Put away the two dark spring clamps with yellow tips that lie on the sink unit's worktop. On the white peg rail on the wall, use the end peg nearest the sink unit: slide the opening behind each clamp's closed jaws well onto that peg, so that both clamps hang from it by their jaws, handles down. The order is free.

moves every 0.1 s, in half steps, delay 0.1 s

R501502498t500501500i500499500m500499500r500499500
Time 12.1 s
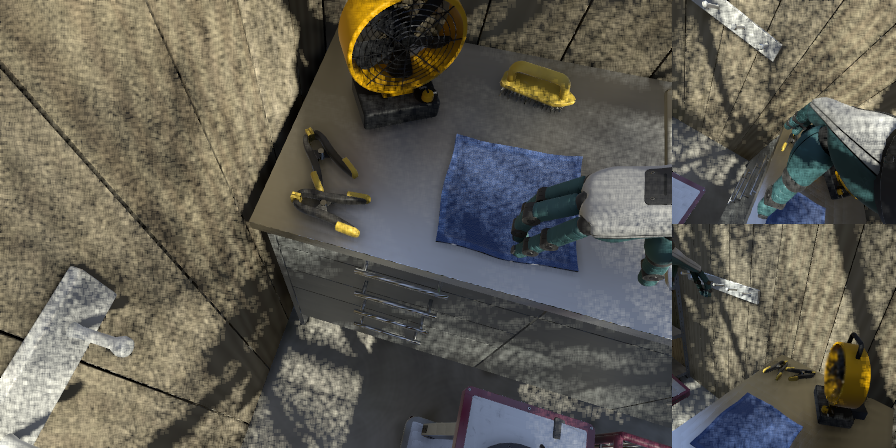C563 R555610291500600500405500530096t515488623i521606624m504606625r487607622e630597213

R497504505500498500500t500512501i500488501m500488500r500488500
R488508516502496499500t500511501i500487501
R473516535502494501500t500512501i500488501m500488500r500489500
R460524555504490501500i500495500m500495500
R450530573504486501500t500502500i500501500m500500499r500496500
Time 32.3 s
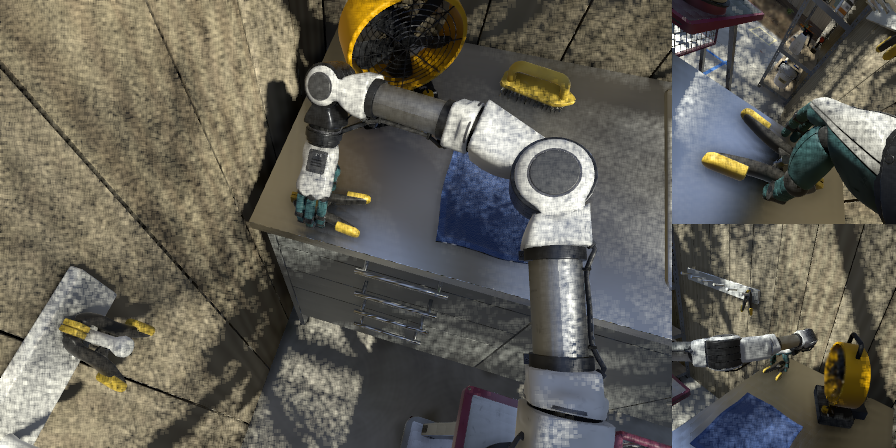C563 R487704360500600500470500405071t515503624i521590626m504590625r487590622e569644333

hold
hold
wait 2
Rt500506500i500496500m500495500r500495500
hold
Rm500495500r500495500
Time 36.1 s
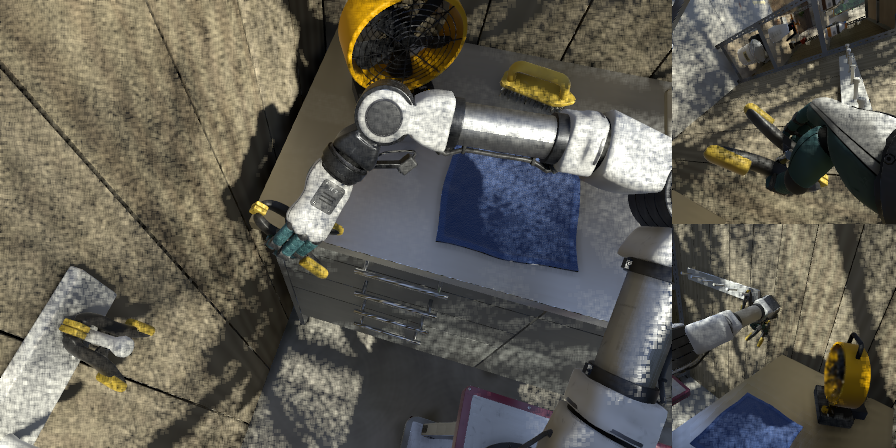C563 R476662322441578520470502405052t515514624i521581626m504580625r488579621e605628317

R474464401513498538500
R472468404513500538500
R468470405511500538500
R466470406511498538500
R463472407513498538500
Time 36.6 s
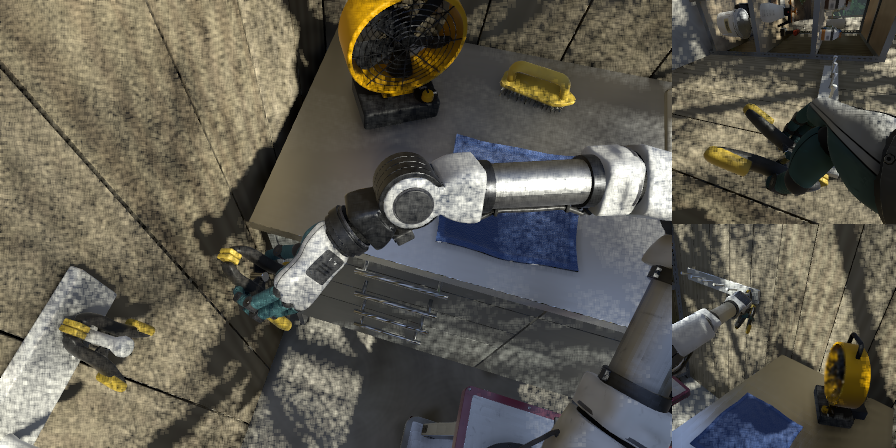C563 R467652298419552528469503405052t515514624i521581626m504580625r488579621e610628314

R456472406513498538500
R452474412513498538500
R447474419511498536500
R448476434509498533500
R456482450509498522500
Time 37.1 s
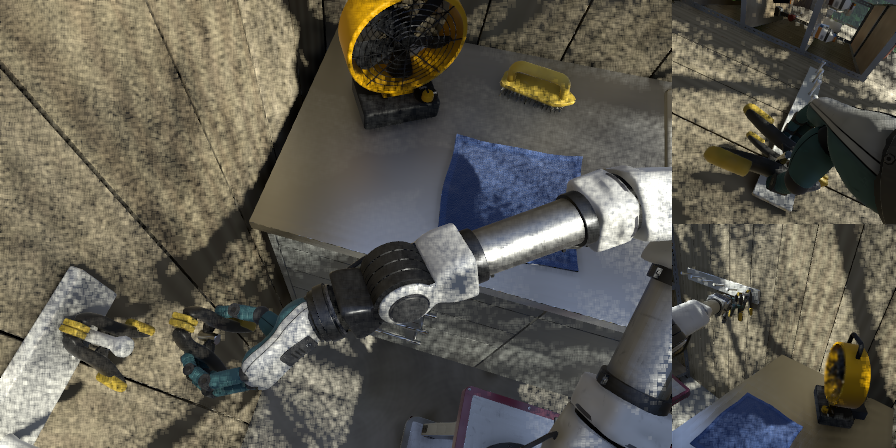C563 R454644277407520531469503405052t515514624i521581626m504580625r488579621e600615311

R470488467506500513500
R485492485502500506500
hold
hold
hold
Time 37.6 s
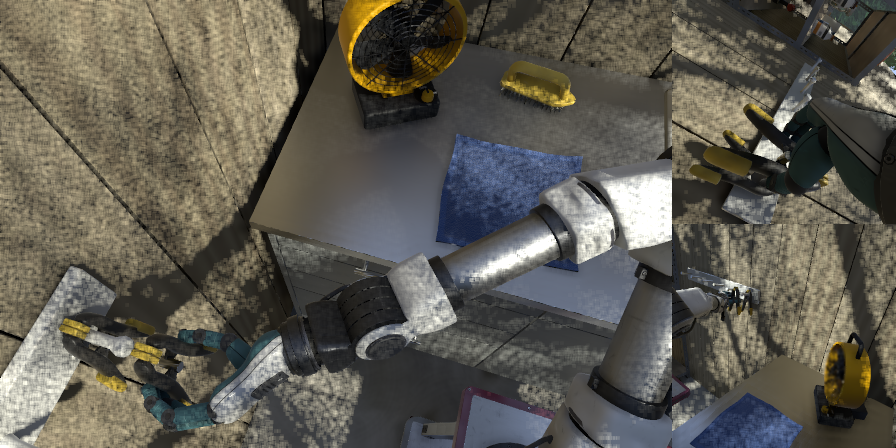C563 R449641271406511531469503405052t515514624i521581626m504580625r488579621e594611309

hold
hold
R493502498
R485504500498500501500
R474506503
R469506507499498502500
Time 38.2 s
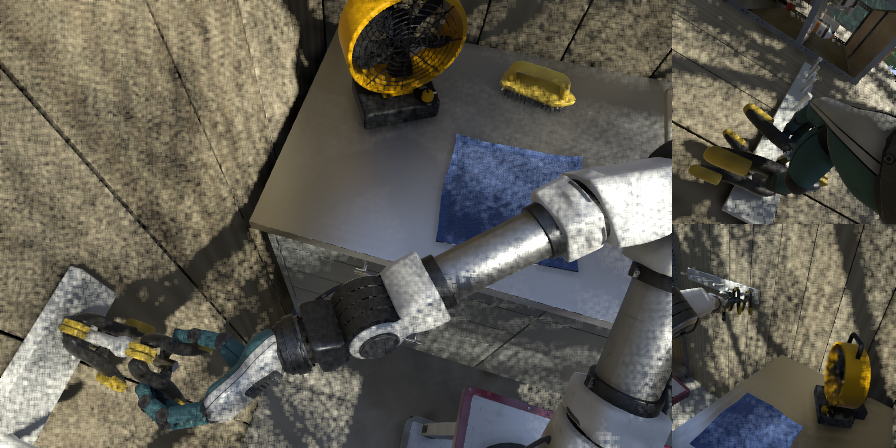C563 R445641272406512531469502405052t515514624i521581626m504580625r488579621e591611311

R467506508499498502500
R469504509
R469504507
R471504506
R471508506
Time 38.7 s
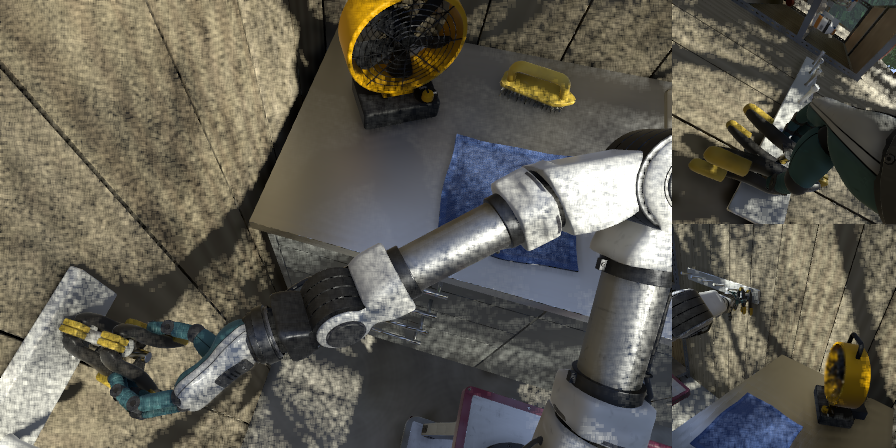C563 R437643275405511530470501405052t515513624i521581626m504580625r488579621e582613315

R471510506
R474514505e470510513
R478516504e474510512
R484514503e481508507
R492508500e488504503
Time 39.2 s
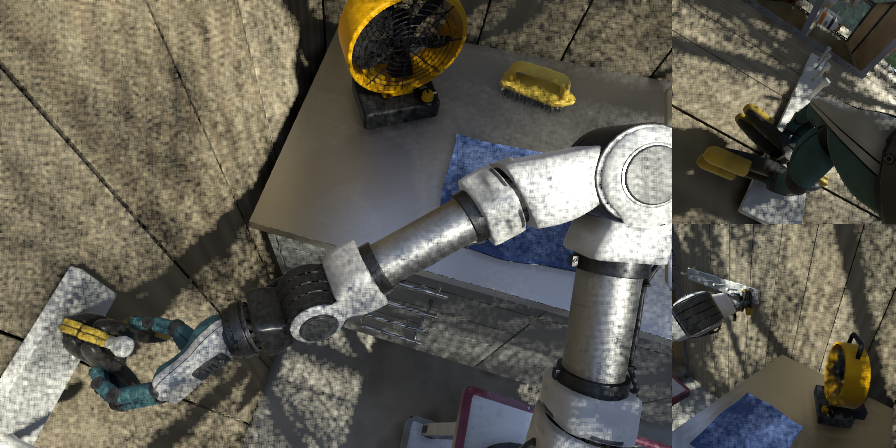C563 R430646277405511530470501405052t515513624i521581626m504580625r488579621e574615318

R498504499e496502501
Re498500501
hold
hold
R501500498t500519497i500490499m500494499r500497500
Rt499500500i500499500m500499500r500499500
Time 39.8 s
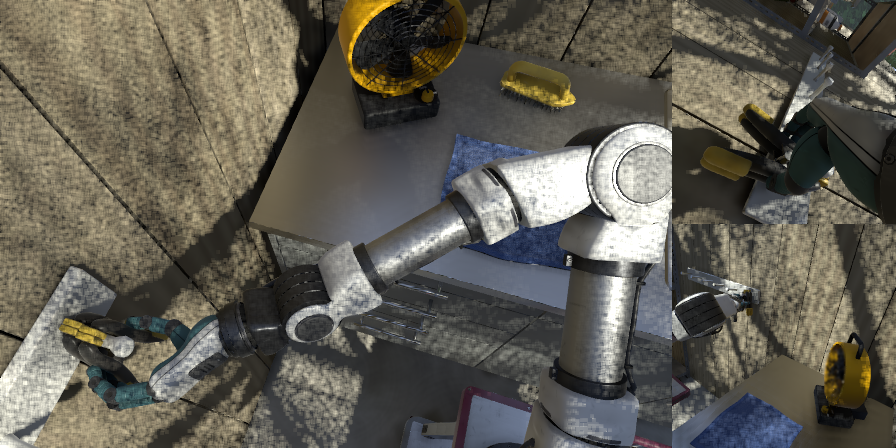C563 R429647277405511530470501405052t515513624i521581626m504580625r488579621e573615318

Rt500498500i500502500m500502500r500502500
Rt500497500i500504500m500504500r500504500
Rt500490499i500511500m500511500r500510500
Ri500511500r500510500
Rt500494500i500504500m500505500
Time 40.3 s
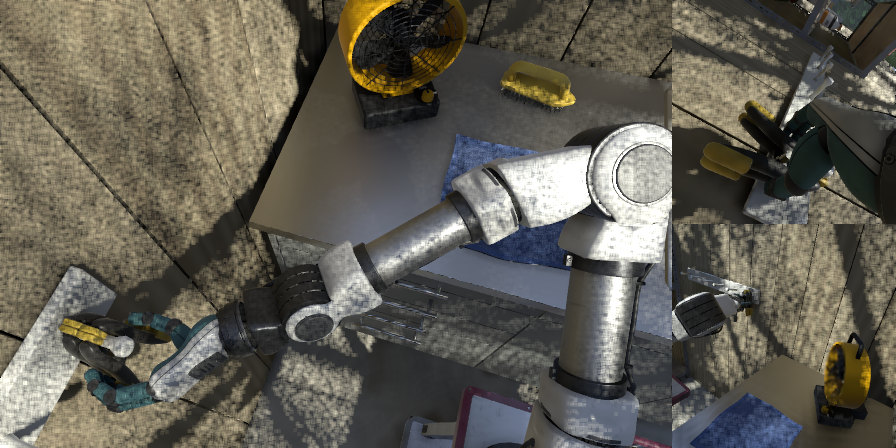C563 R429647277405511530470501405072t515503624i521591626m504590625r488588621e573615318

Rt500500501
R509500495i500497500
R521500492t500502500
R539500484
R564502477
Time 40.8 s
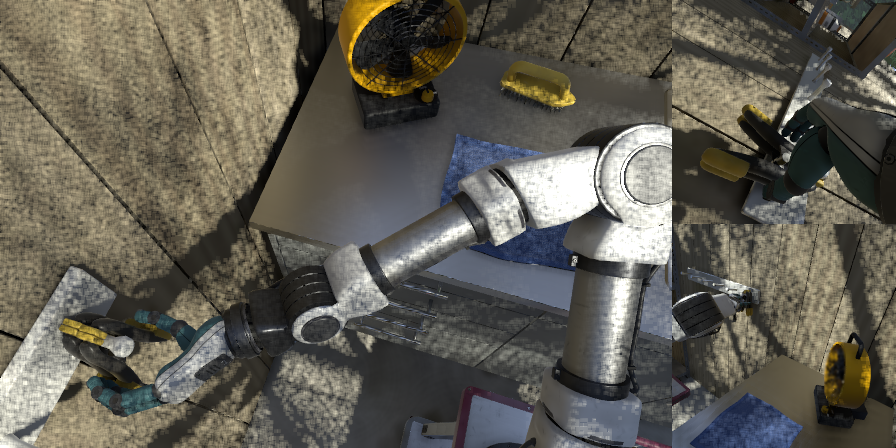C563 R433647276405511530470501405071t515504624i521590626m504590625r488591621e577614317

R581502472
R585500471
R572500475
R549500482
R530500487
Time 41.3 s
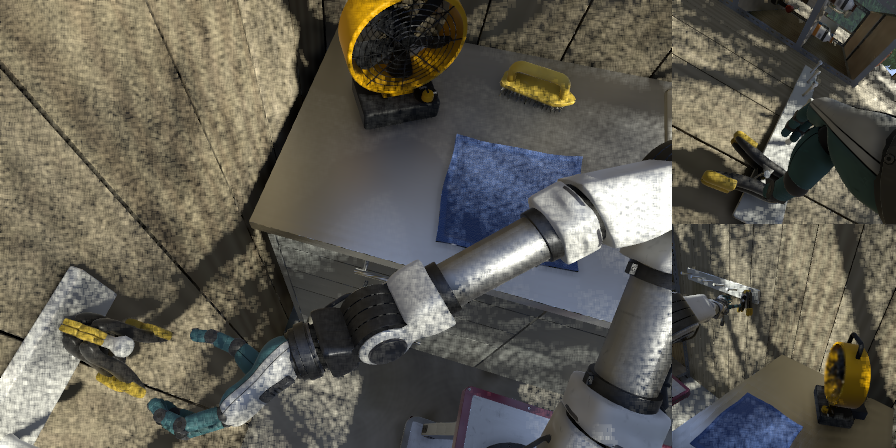C563 R452647270405511530470501405071t515504624i521590626m504590625r488591621e595613311

hold
hold
hold
hold
hold
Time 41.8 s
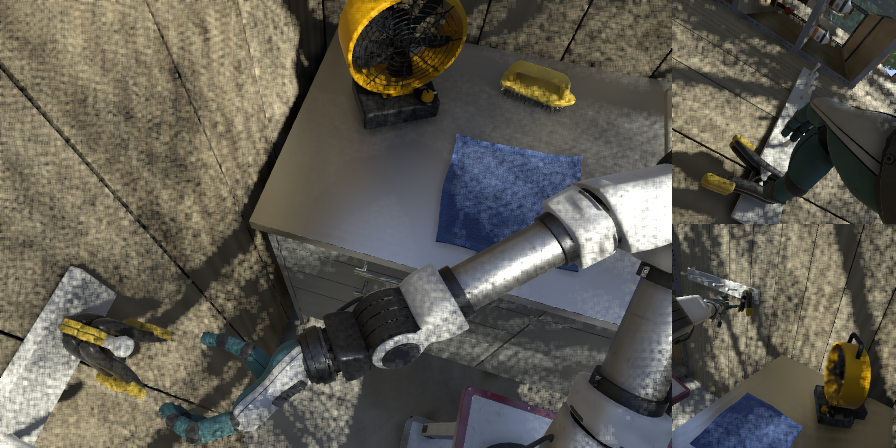C563 R453647270405511530470501405071t515504624i521590626m504590625r488591621e597614310

hold
hold
hold
hold
hold
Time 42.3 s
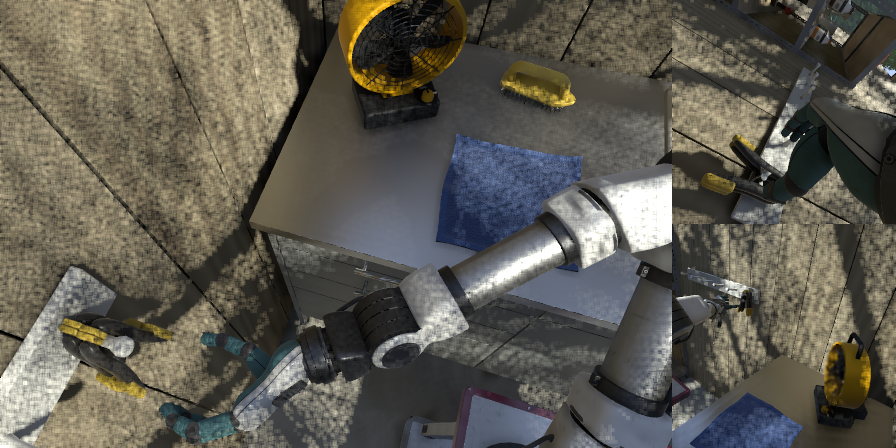C563 R453647270405511530470501405071t515504624i521590626m504590625r488591621e597614310

done
